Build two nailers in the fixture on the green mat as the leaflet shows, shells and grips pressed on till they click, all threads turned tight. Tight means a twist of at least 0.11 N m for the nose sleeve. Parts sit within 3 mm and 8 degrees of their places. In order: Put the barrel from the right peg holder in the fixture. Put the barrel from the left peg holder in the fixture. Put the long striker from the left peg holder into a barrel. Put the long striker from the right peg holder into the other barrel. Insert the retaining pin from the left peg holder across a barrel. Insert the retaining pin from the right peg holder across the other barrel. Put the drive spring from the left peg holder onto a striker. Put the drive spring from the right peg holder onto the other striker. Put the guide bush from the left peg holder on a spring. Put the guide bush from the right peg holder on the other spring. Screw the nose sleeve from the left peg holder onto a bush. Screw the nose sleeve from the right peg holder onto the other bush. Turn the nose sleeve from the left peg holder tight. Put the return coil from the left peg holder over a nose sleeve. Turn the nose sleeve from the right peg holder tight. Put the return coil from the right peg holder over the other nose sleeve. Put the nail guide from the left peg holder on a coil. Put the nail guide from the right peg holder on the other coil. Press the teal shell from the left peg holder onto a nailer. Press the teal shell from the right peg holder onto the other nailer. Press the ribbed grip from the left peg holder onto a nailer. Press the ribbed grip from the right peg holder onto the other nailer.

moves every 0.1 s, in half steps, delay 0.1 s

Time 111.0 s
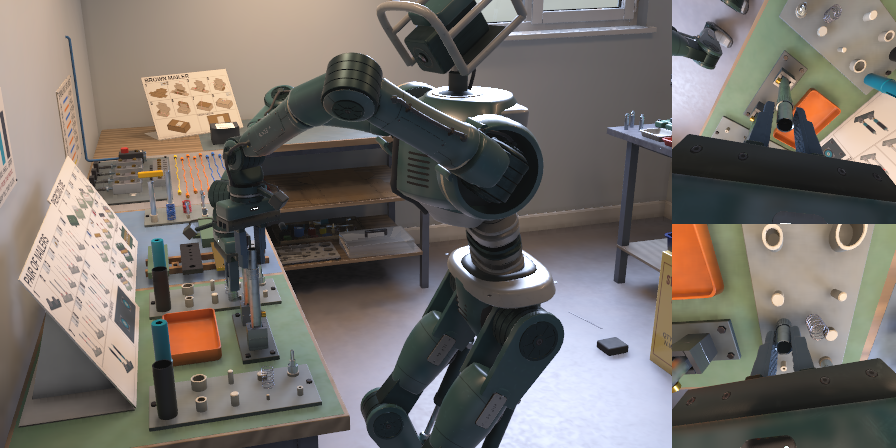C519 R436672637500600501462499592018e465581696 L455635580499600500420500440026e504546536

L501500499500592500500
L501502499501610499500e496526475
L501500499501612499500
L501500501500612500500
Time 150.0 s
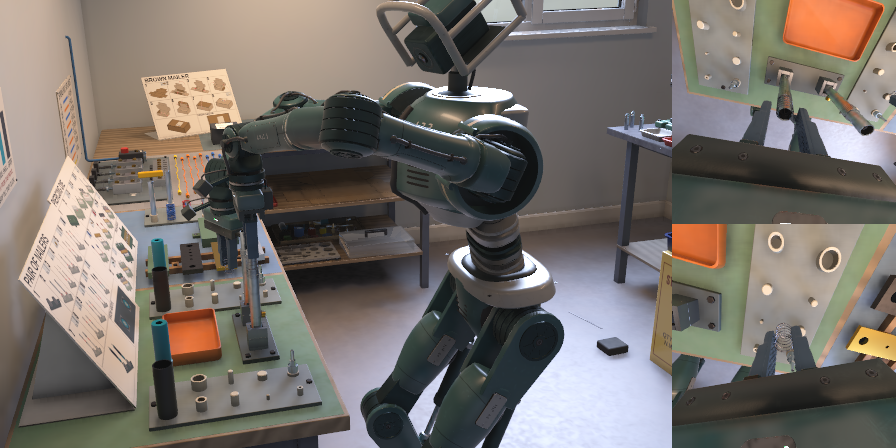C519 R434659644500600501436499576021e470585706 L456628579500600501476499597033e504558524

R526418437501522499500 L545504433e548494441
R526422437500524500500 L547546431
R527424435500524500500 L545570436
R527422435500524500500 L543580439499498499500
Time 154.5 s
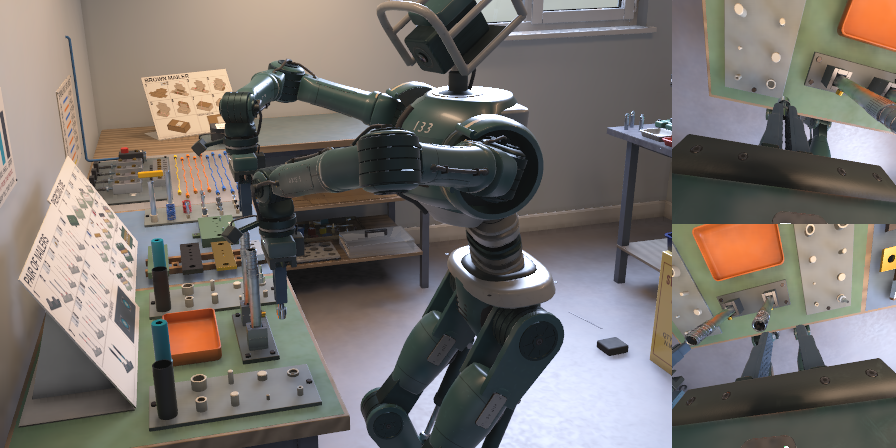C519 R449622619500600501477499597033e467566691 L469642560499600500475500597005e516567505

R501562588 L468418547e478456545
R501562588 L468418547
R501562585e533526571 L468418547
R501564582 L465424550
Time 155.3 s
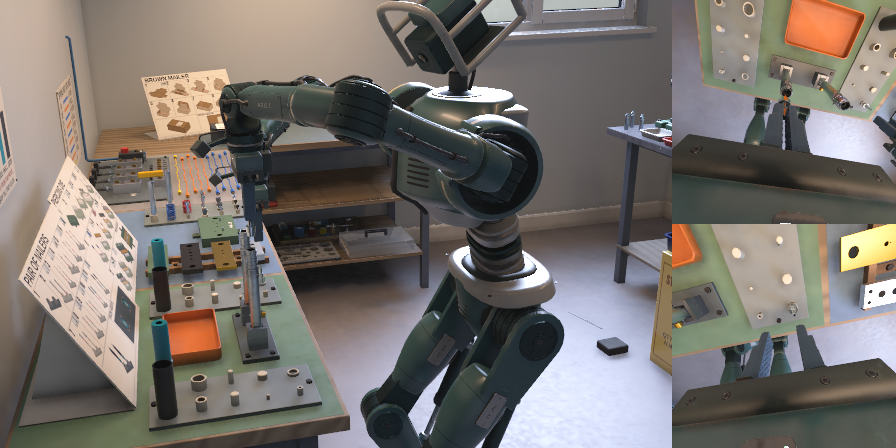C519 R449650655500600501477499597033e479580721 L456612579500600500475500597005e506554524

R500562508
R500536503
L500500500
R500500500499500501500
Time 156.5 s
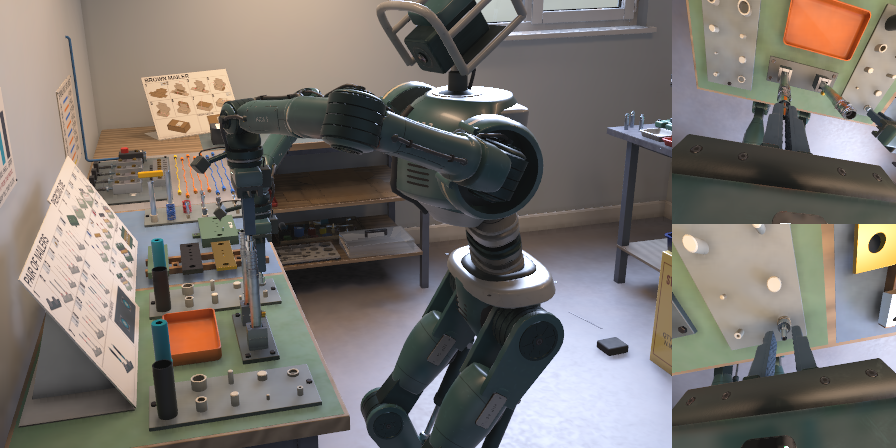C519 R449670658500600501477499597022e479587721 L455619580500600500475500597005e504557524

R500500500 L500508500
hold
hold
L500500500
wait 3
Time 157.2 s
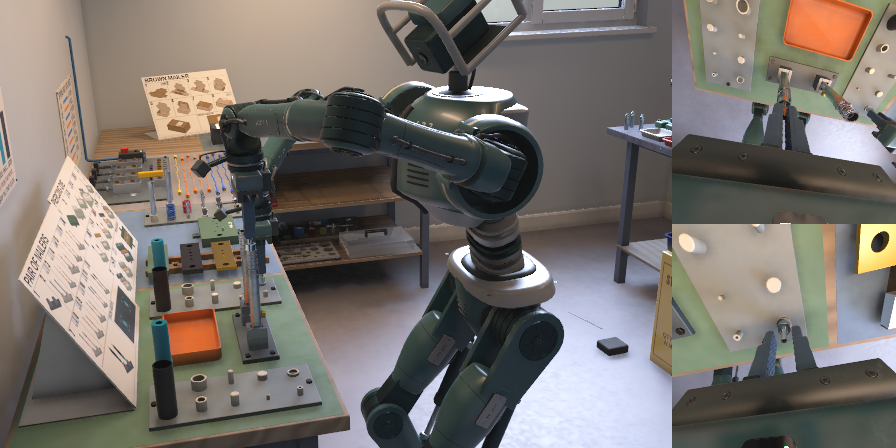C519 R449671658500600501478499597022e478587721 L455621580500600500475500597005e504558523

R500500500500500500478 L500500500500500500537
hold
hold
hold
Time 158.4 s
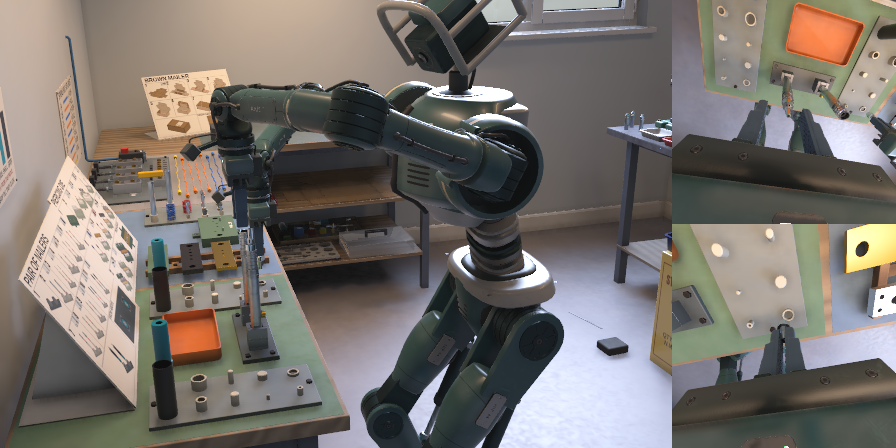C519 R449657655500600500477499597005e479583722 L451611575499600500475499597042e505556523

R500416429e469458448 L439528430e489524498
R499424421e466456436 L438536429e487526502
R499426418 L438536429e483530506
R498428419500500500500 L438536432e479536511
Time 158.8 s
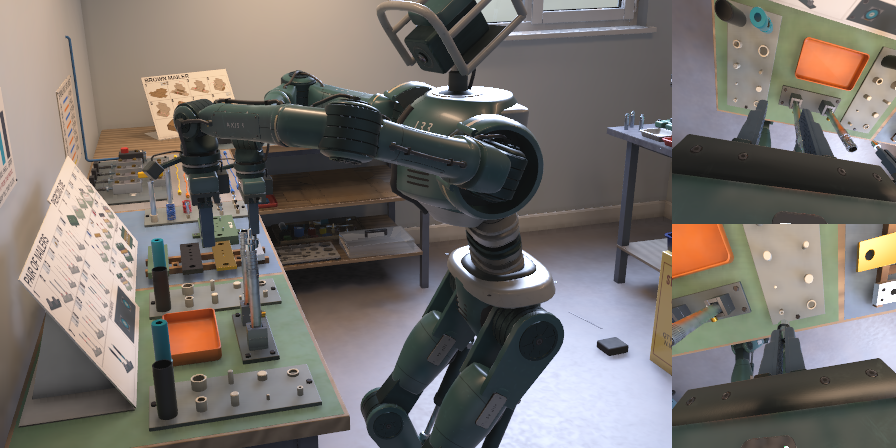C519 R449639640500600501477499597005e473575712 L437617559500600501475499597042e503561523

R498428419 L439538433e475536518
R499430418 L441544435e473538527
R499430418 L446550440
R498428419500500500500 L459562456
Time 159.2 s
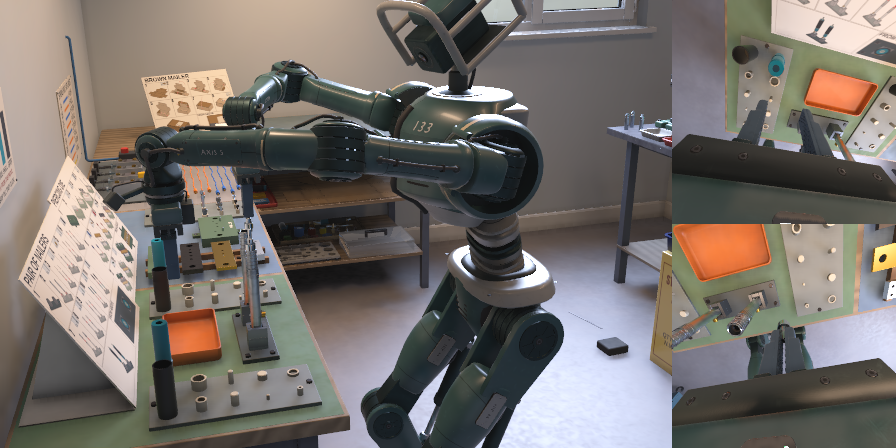C519 R449623622500600501477499597005e468566696 L424626545500600501475499597042e498569527

R498442428 L472568471
R499482448 L485566486
R499512469 L494550495
R498516487 L497526500
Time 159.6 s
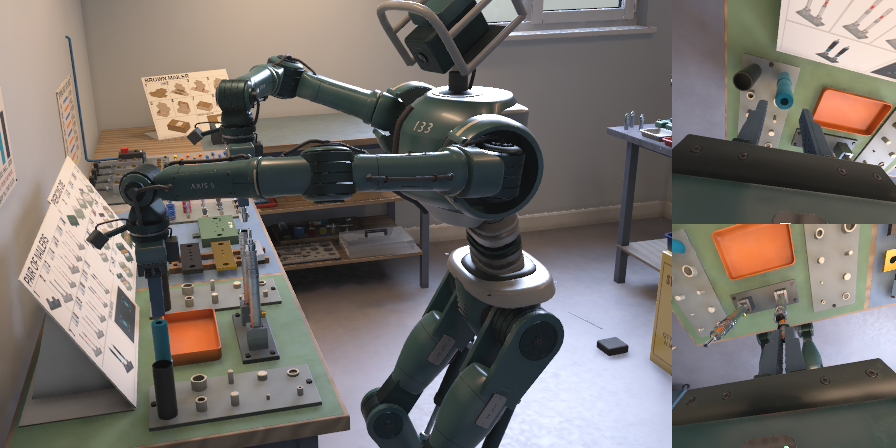C519 R449615608500600501477499597005e467562681 L419639539500600500475500597042e494579531

L499506501500500500500
hold
hold
R501506501 L500518500
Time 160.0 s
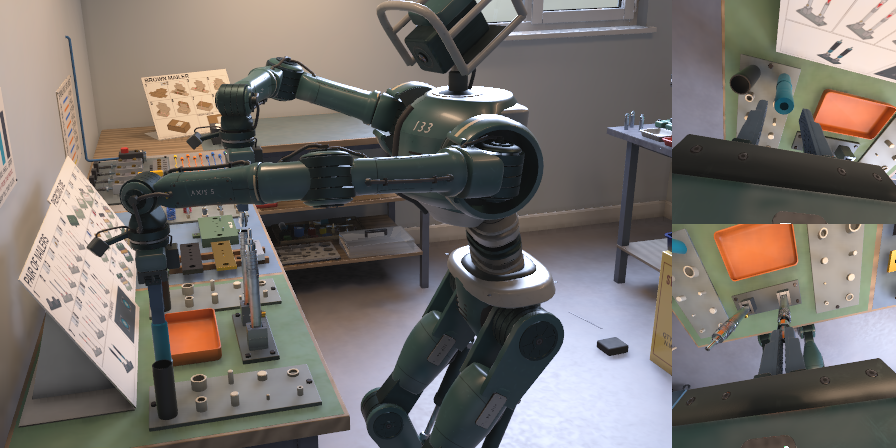C519 R449616607500600501477499597005e466563680 L419641539500600500475500597042e494581532

R501512501 L500536500
R499514501 L501546499
R499514499 L500548500
R500514500 L500542500
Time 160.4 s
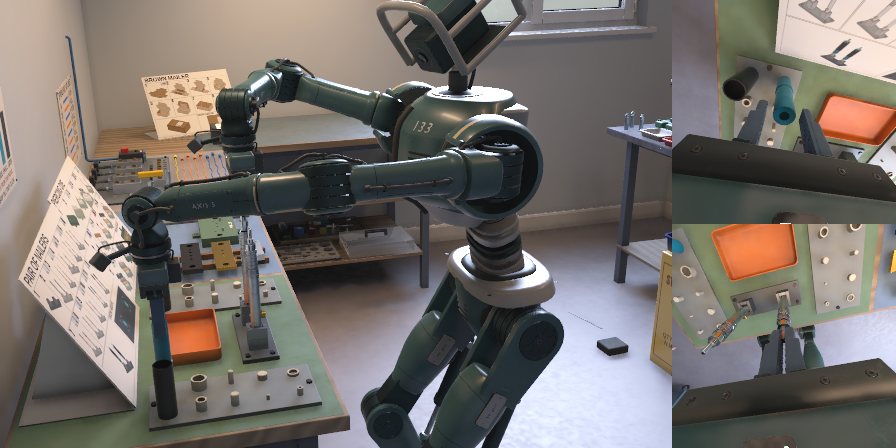C519 R449618608500600501477499597005e466564680 L419649539500600500475500597042e493584532

R500514500 L499530501
R500510500 L500516500
hold
hold
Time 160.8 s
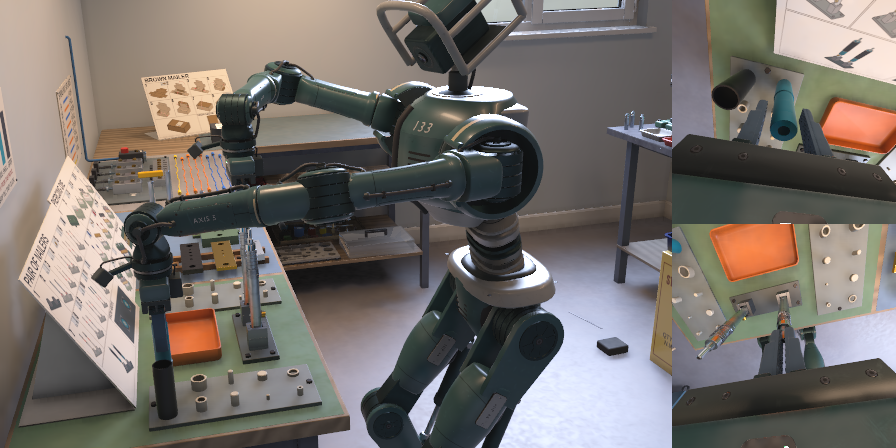C519 R449621607500600501477499597005e466565680 L419655539500600500475500597042e493588533

hold
R500502500500500500537 L500500500500500500460
L500500500500500500460
L500500500500500500460
hold
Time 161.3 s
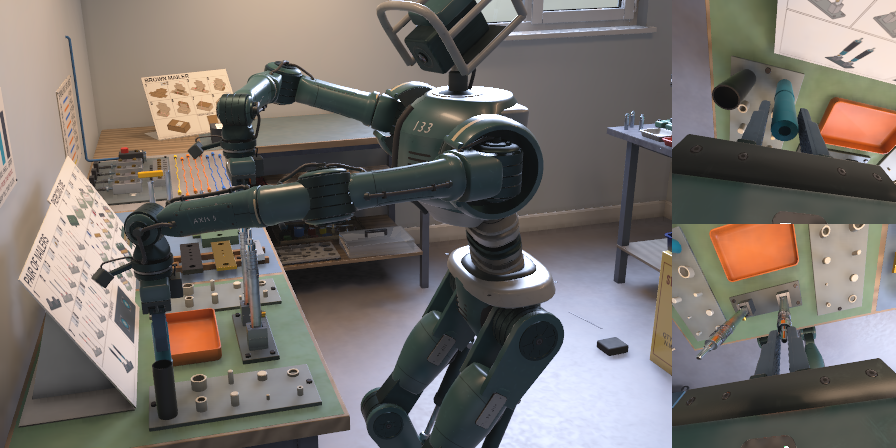C519 R449621607500600501477499597011e466565680 L419655539500600500475500597036e493588532

hold
hold
R499494501 L500496500
R496468504e500498500 L500482500e500482500
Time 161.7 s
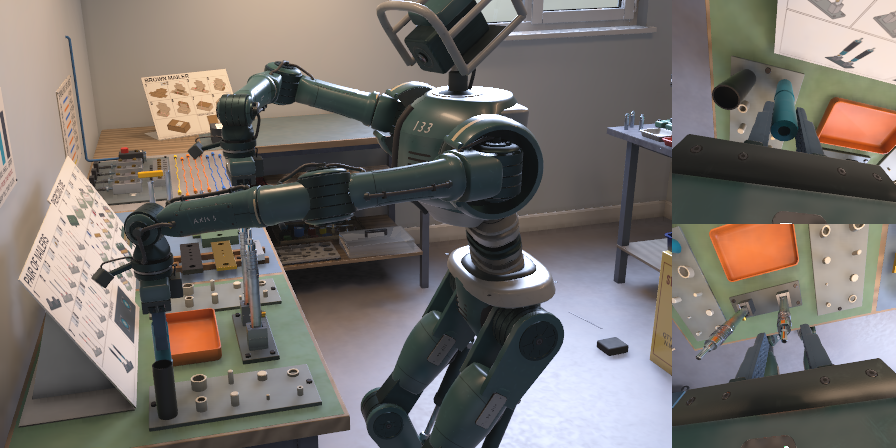C519 R449621607500600501477499597042e466565680 L419655539500600500475500597027e493588532

R489442509e509472502 L500462500
R462448527 L500442503
R431470545 L504428504
R415502557 L510416512
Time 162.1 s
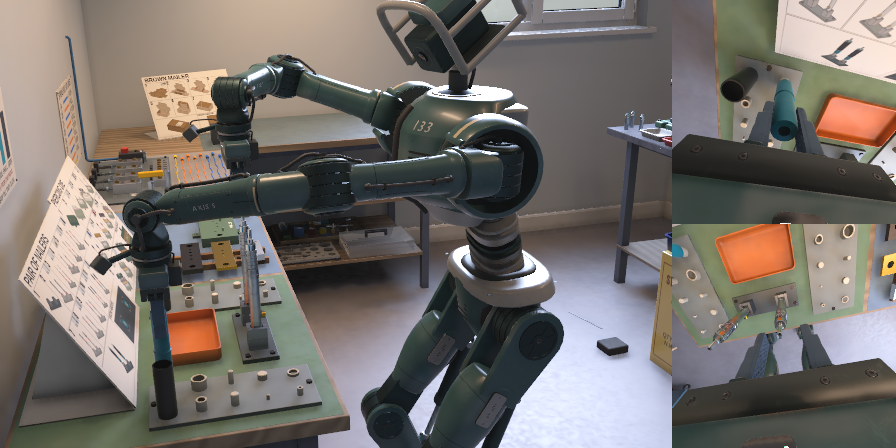C519 R445612610500600501477499597042e467561682 L419647539500600500475500597027e493583532

R411524562 L518404522
R413534562 L530404533
R411534562501500501500 L539410544e525438482
R411534559 L546420550
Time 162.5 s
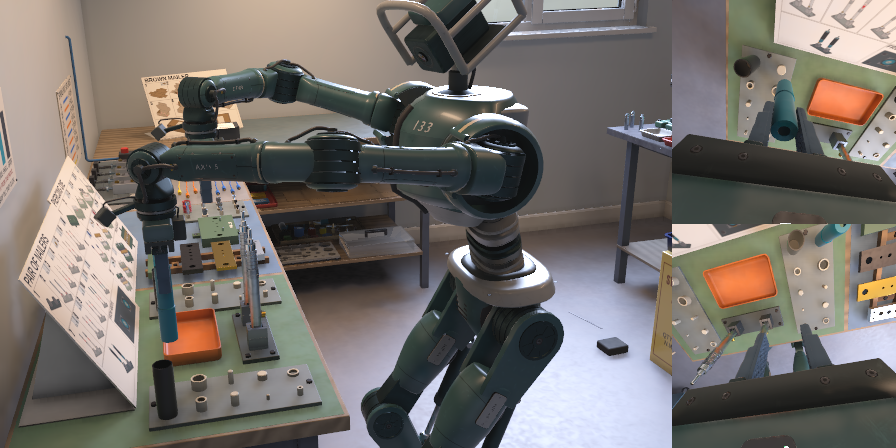C519 R426615623500600501477500597042e466566686 L423627544499600500475500597027e497572528

R409536560 L552424556
R412536560 L554428560
R415540557 L552430559
R427554547501500501500 L554428560e520452505
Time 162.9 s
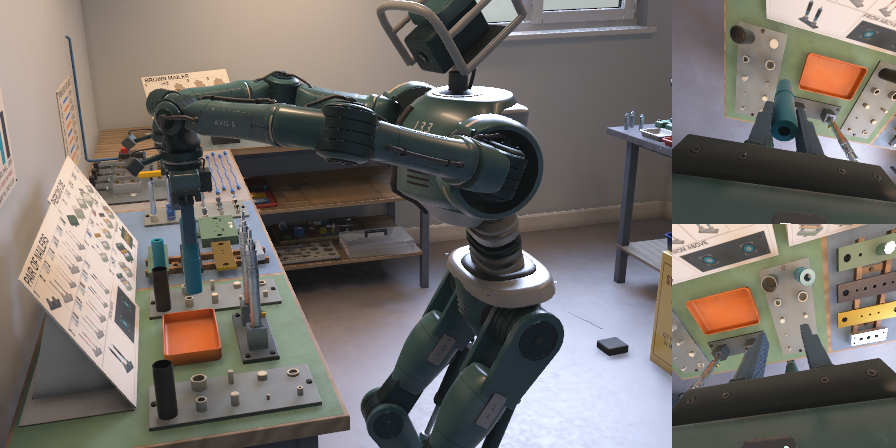C519 R407622636501600501477499597042e464572684 L434611556499600500475500597027e502561525

R445570536 L554430560e520452510
R467574521 L554430560e518456513
R485566508 L554434560
R496538499 L552460559
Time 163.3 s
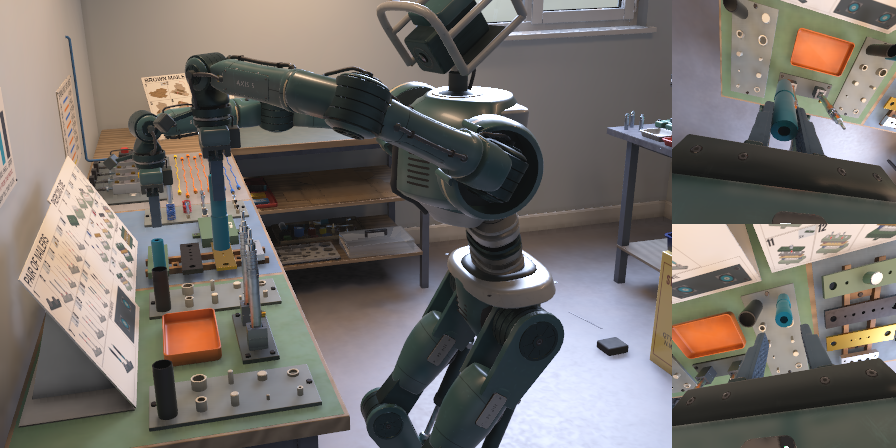C519 R395636645501600501478499597042e462581677 L446595569500600500475500597027e507551526

R499514499 L549492553
L530526533
L512544514
L503536503
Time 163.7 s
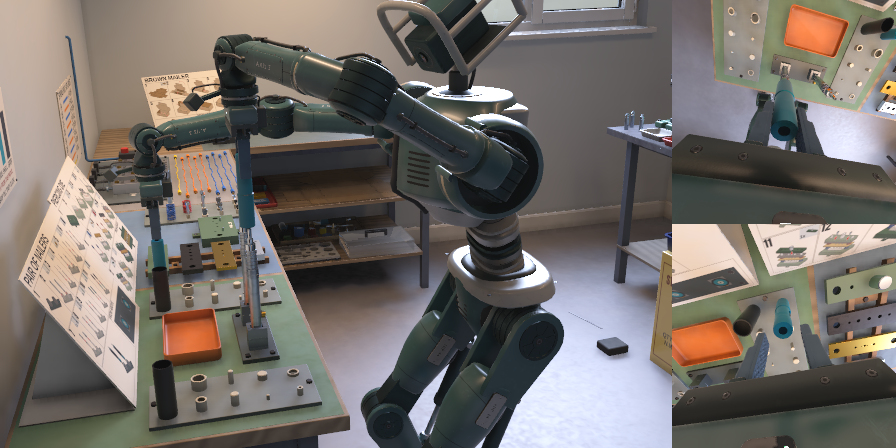C519 R394641645500600501478499597042e462584676 L455592580500600500475500597027e508547527

hold
hold
hold
R500516500 L499506499
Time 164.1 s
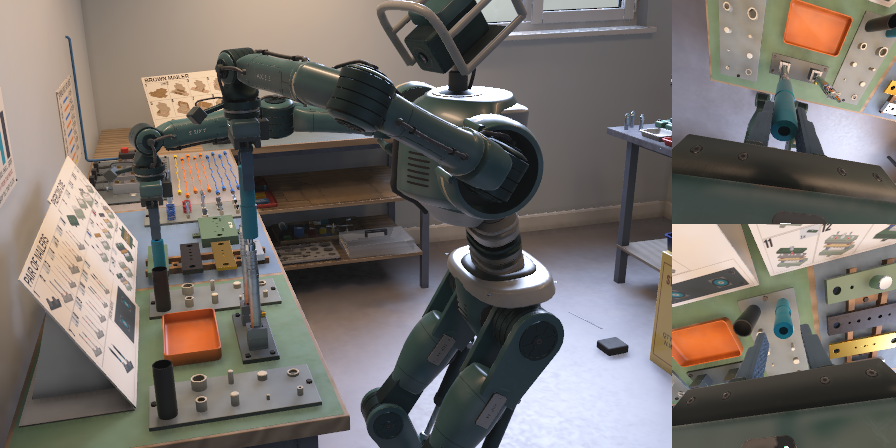C519 R394641645500600501478499597042e462584676 L456597580500600501475499597027e507549526

R500534500 L499512499
R500548500 L499514499e501498501
R500548500 L500516500
R500542500 L501516501
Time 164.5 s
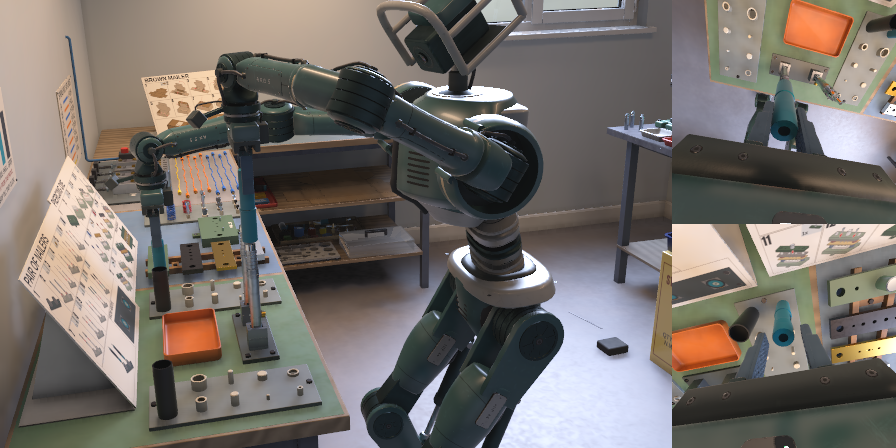C519 R394647645500600501478499597042e462587676 L455599580500600501475499597027e507549526

R500530500 L500516500
R500516500 L500516500
R500506500 L500518500
L500518500
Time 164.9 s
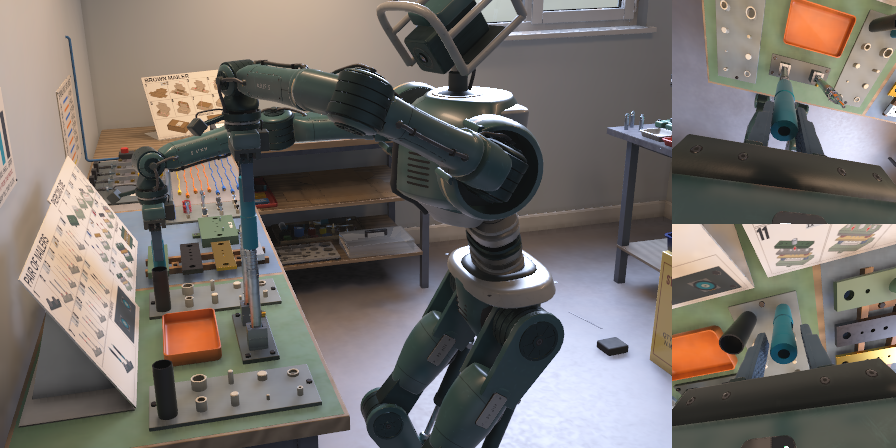C519 R394654645500600501478499597042e462590675 L456602580500600500475500597027e507550526

L500516500
hold
L500502500
hold
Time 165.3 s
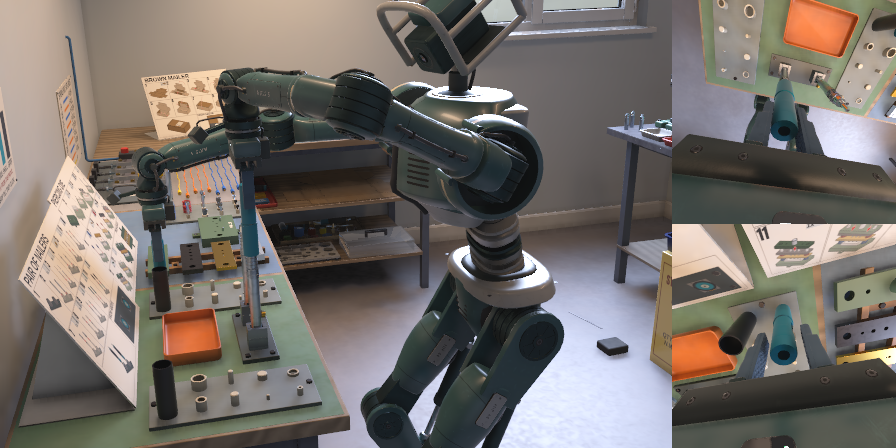C519 R394654645500600501478499597042e462590675 L456606580500600501475499597027e507552525

hold
R500498500500500500460 L500508500
R500498500500500500460 L500518500
R500500500500500500461 L500528500
L500534500
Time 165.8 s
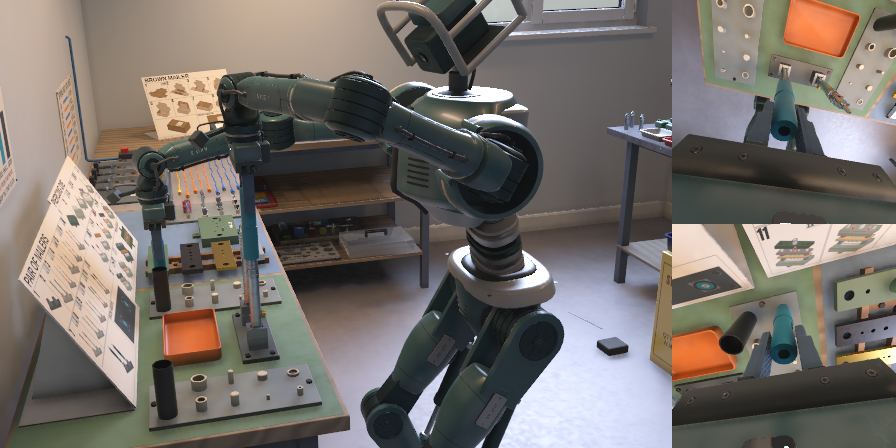C519 R394654644500600501478499597028e462590675 L455608580500600501475499597027e506553525

L500538500
L500536500499500501500
L500532500
L500524500
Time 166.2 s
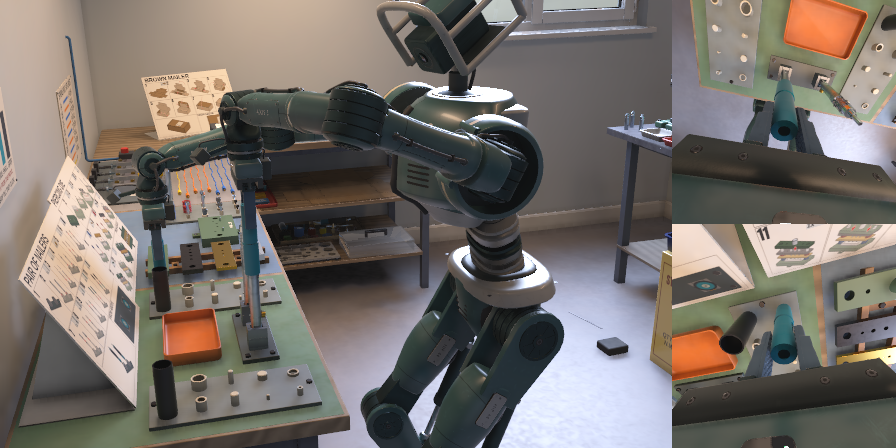C519 R394654644500600501478499597027e462590675 L455616580500600500475500597027e505556524

L500518500e497502500
L500516500e499500501
L500516500
L500514500
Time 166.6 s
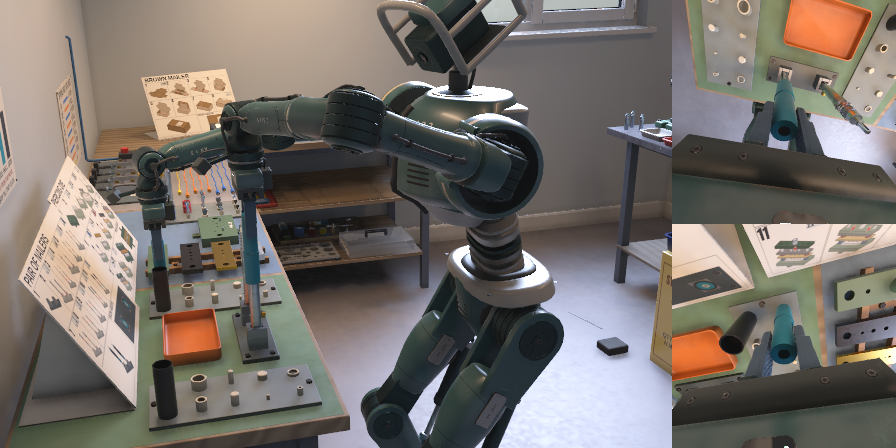C519 R394654645500600501478499597027e462590675 L455620580499600500475500597027e504557524

L500514500
L500514500
hold
L500502500
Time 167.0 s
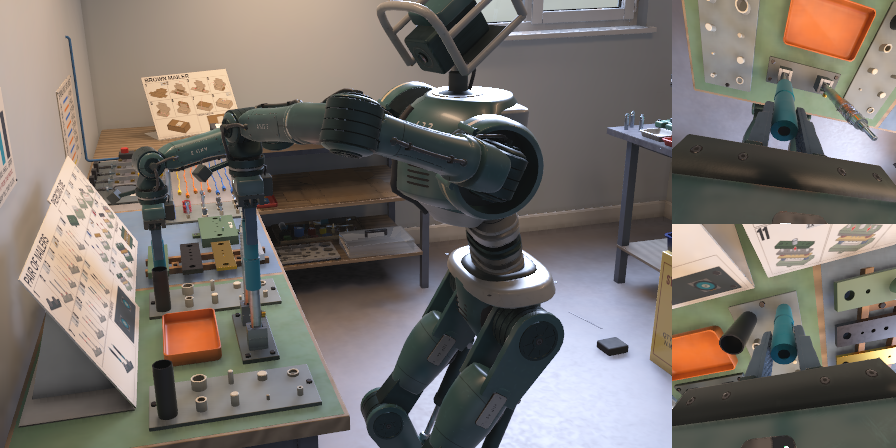C519 R394654645500600501478499597027e462590675 L455623580499600500475500597027e504558524

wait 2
L500506500
L500514500
L500518500
L500518500
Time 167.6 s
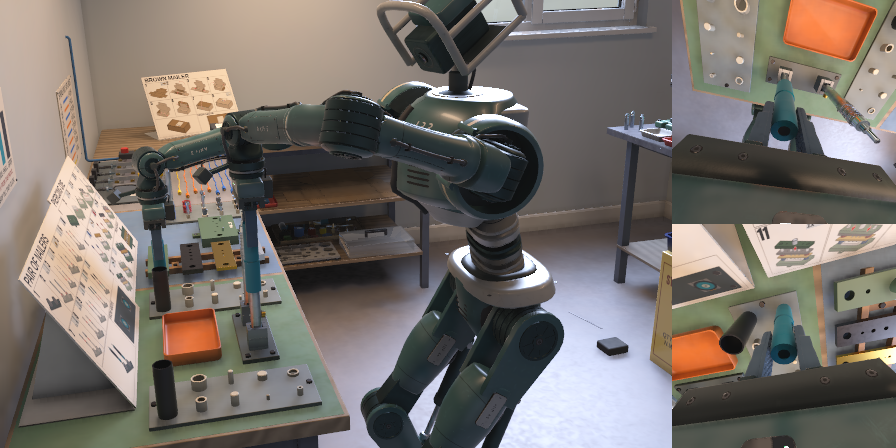C519 R394654644500600501478499597027e462590675 L455625580499600500475500597027e503559523

L500516500
L500514500
L500512500
L500512500
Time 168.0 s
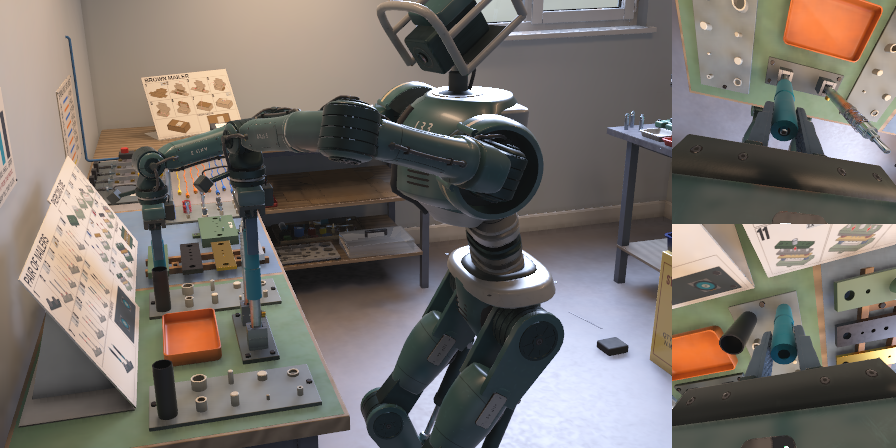C519 R394654644500600501478499597027e462590675 L455628580499600500475500597027e503561523

L500512500
L500512500
L500512500
L500512500
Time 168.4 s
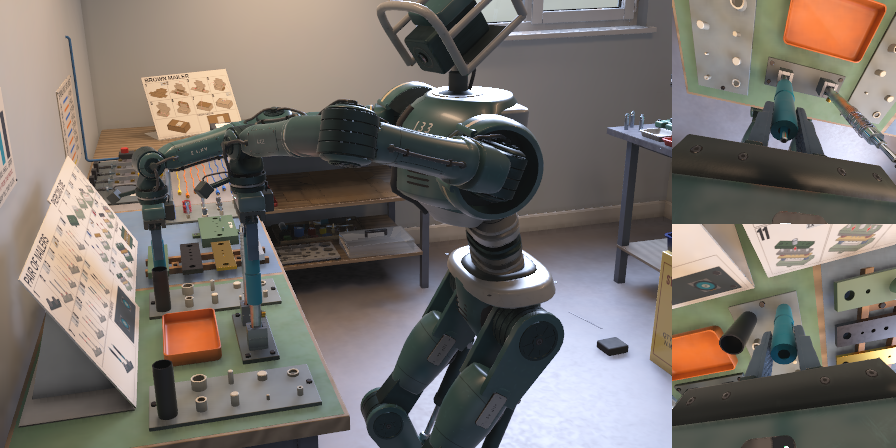C519 R394654644500600501478499597027e462590675 L455631580500600500475500597027e502562523

hold
hold
hold
L500506500
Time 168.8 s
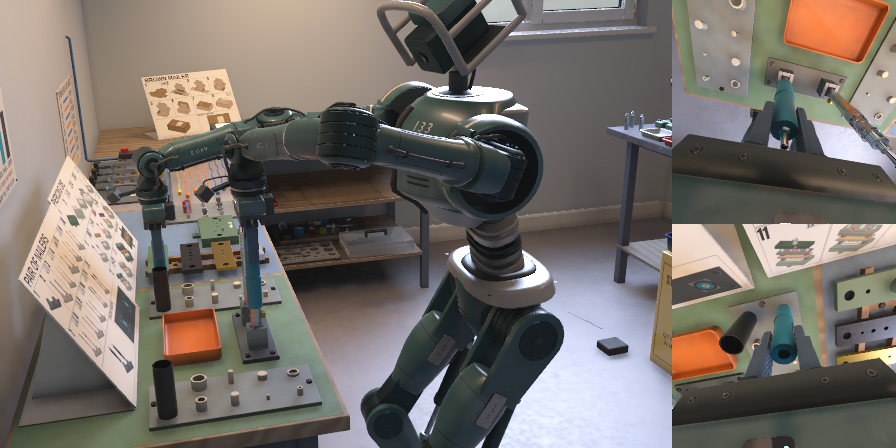C519 R394654644500600501478499597027e462590675 L455633580499600500475500597027e502563523

L500512500
L500516500
L500516500e496502504
L500522500e496502504
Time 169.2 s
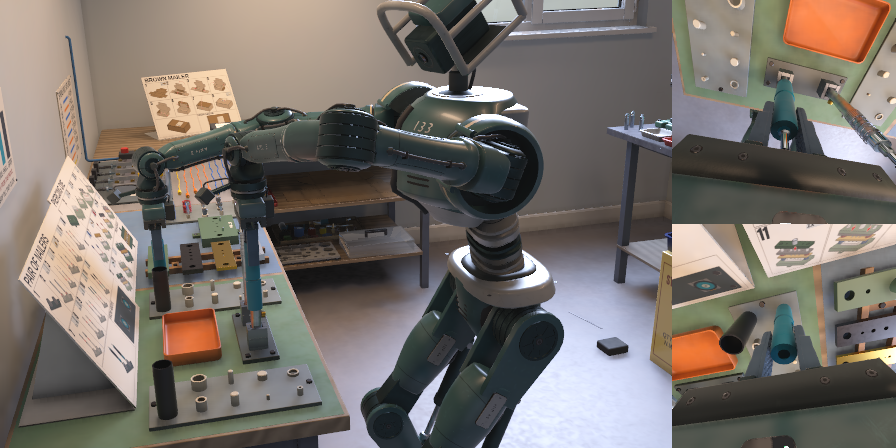C519 R394654644500600501478499597027e462590675 L455634580499600500475500597027e502564523

L499526499
L501532499500500497500
L501536499
L501536499
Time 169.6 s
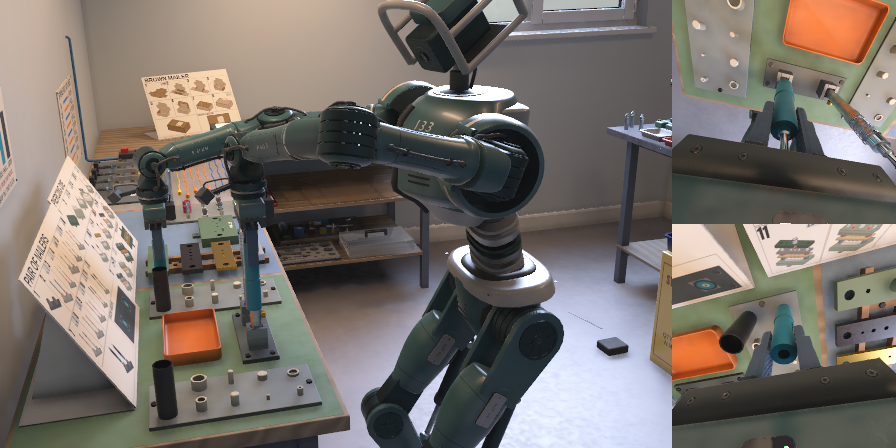C519 R395654645500600501478499597027e462590675 L455634580499600500475500597027e502563524

hold
hold
hold
L500526497
L500514497
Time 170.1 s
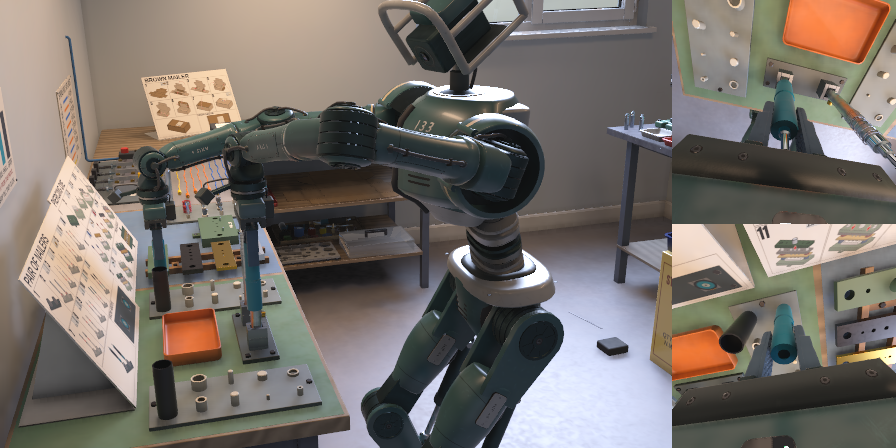C519 R395654645500600501478499597027e462590675 L455634580499600499475500597027e502563524

L500504497
L501496499
L501494499
L500494500
